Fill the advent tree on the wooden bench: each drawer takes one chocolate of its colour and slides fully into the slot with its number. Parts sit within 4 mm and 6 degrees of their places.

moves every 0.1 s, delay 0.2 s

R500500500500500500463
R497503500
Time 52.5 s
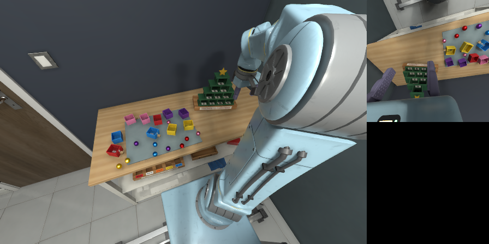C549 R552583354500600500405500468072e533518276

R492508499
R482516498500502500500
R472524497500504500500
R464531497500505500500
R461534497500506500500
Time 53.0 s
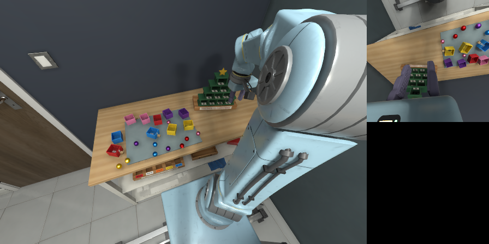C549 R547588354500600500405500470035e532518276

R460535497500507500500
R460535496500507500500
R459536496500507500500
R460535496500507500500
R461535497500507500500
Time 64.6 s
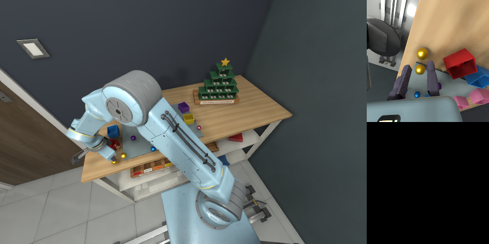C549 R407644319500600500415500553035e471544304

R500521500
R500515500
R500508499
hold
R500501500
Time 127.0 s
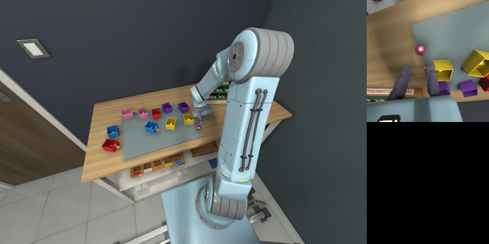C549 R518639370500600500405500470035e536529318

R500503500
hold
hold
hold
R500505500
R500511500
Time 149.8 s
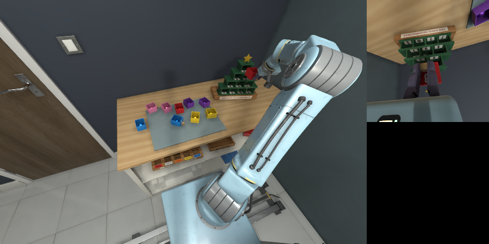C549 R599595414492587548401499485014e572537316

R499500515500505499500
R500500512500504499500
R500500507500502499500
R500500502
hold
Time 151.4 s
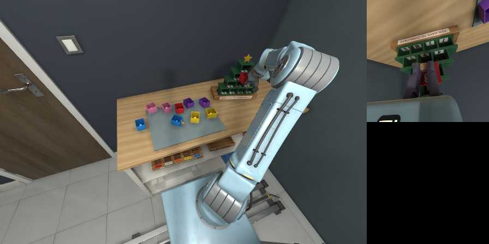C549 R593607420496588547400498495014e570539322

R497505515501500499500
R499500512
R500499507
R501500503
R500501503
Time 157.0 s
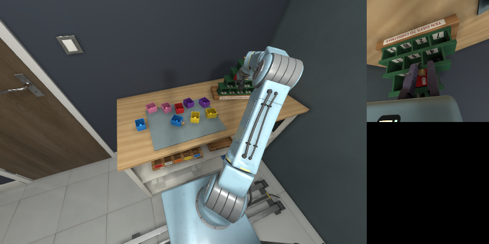C549 R583614435498589546400495506021e565547336

R461510496490532511500
R461509495490533510500
R461509495490534510500
R462510496491534508500
R462510497491534506500
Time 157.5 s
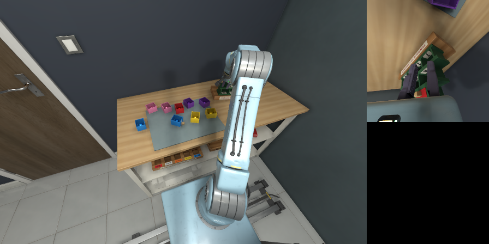C549 R562618432501596529423482561021e547546341

R460510497490535506500
R461509497490535505500e473512512
R462510496491534503500
R462510497492535501500
R461510497492535500500
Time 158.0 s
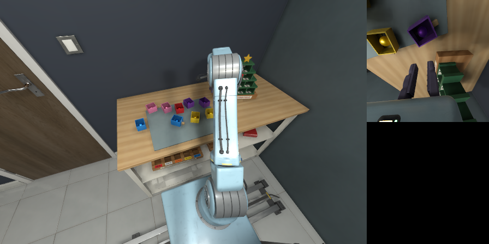C549 R543623430503599512472489595021e530550347

R461510497491535499500
R462510496492535498500
R462510497492535496500
R461510497492535495500
R461511497493535494500
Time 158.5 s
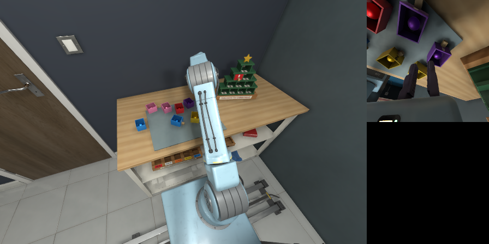C549 R520629428505600492542505590021e514560352

R461511496493535492500
R462511496493534491500
R463513497493531491500
R462514497494527492500
R469515497496518494500
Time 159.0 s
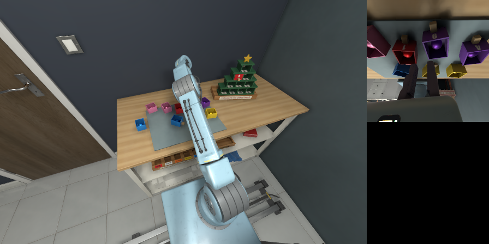C549 R500635426508596474589505546021e501575358

R483515498499509497500
R494512499500503499500
hold
hold
R500500500
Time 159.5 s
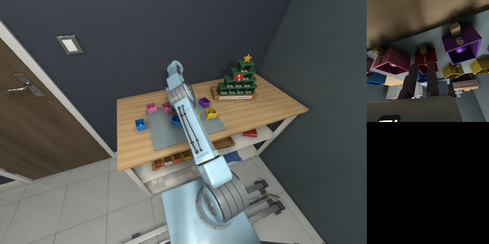C549 R489642425508594467597500524021e495588362

hold
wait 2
R501506500
R502513499
R502520498
R502522498500499501500
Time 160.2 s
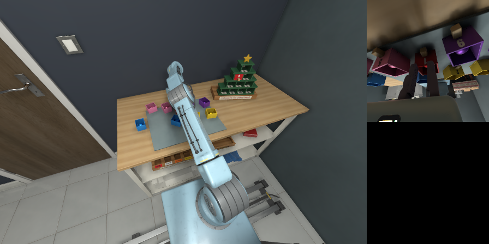C549 R489644425508594467597500524021e495588362

R501520498
R500515498
R499508499
R499503499
hold
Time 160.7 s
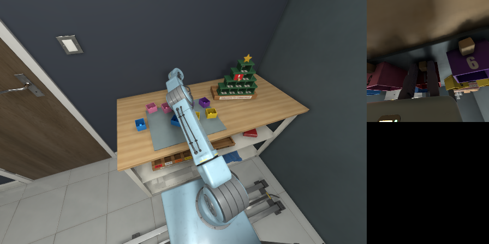C549 R489653424508594467597501525021e493590361

R499500500
hold
R500500500500500500479
hold
hold
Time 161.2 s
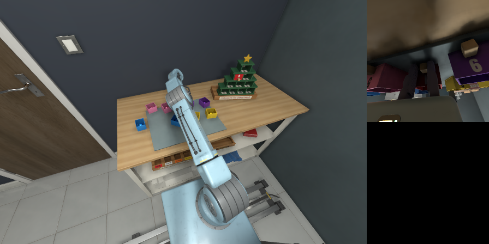C549 R489654424508594467597501525020e493590361

hold
hold
hold
R500495500
R500489500
R500481500
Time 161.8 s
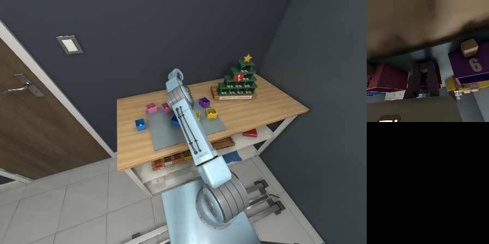C549 R489654424508594467597501525014e493590361

R501475500501500501500
R504474500500498503500
R507476500500496503500
R512484500499494503500
R514489500498493502500
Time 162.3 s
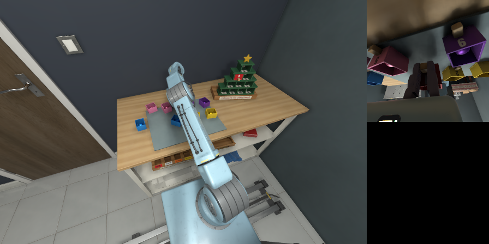C549 R490642424506595468596503527014e495584360

R516493500498492501500
R515495500499492500500
R514495500500491500500
R513496500500491499500
R512496500500491499500
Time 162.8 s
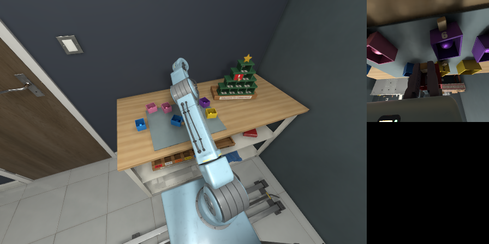C549 R498637424508594467591506540014e499581360

R511496500500492500500
R512496500500492500500
R512496500500492500500
R511497500500491500500
R512498500500491500500
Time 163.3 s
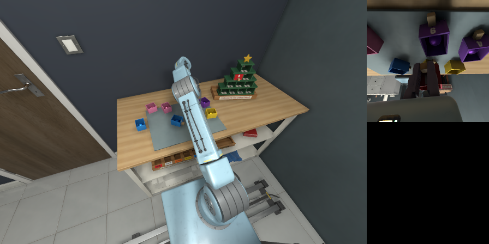C549 R504635424514594469584506555014e500577359

R512497500500492500500
R512496500500492500500
R511497500500492500500
R511497500500491500500
R512497500499491500500
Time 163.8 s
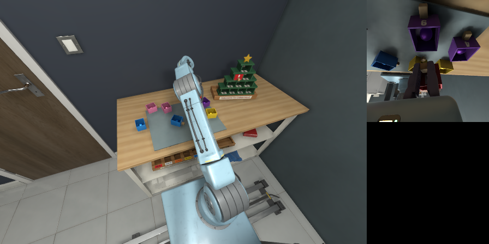C549 R511633424518594472574506567014e502574358

R512497500500492500500
R512497500500492500500
R512497500500492500500
R512498500500491500500
R512497500500491500500
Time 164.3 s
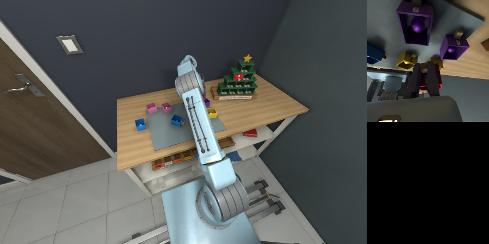C549 R517632424522594475562506578014e504570357

R512497500500492500500
R512498500500492500500
R512498500500492500500
R512496500500491500500
R512497500500491500500
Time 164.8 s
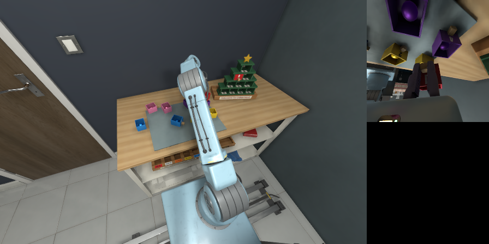C549 R524631424526594479549506587014e506567355

R511498500500492500500
R512498500500492499500
R512498500500492500500
R512497500500492500500
R512498500500491500500
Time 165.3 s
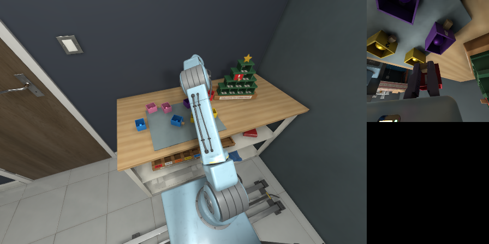C549 R530629424529594484534505594014e509563354

R512498500500491500500
R512498499500492500500
R512498499500492500500
R512498499500492500500
R512498500500491500500e510492496
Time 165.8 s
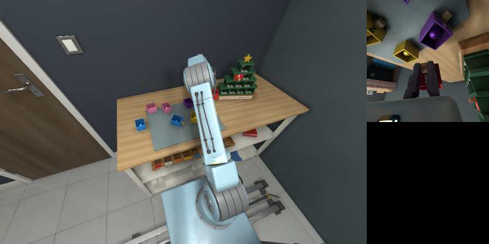C549 R537628424531594489519505598014e512560352

R512498500500491500500
R512498499500492500500
R512498499500492500500
R513498499500491500500
R513499500500491500500
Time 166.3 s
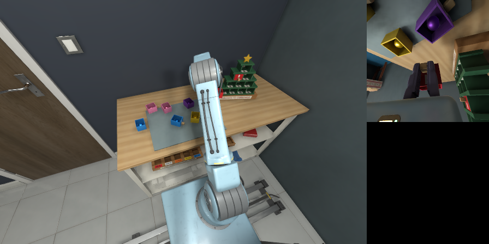C549 R543628424532594494503505600014e516556350

R512499500500491500500
R512498499500491500500
R513498499500492500500
R512499499500492500500
R512499499500491500500
